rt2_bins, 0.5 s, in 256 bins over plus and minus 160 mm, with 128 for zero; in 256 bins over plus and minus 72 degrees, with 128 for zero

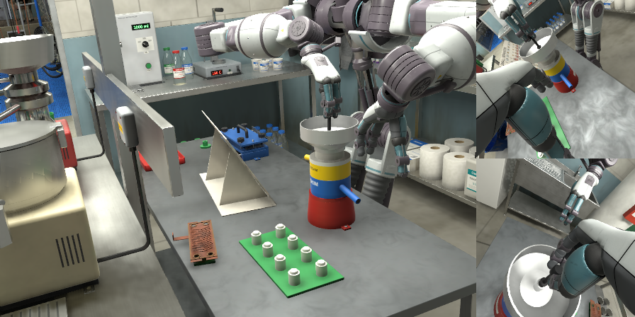R 360 361 347, 0 5 -100, 25 97 4, 9, tips 20 42 152, 33 72 155, 9 72 153. L 424 682 305, 1 0 -100, 17 99 0, 119, tips 21 22 147, 30 -137 149, 5 -138 150. Base. Camera 1121 1533 716, -35 -88 -34, -91 40 -9

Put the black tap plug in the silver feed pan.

0 128 128 116 128 128 128 255 128 128 128 129 129 128 128 128 128 128 128 128 128 128 128 0 128 128 128 128 128 128 128 128 128 128 128 128
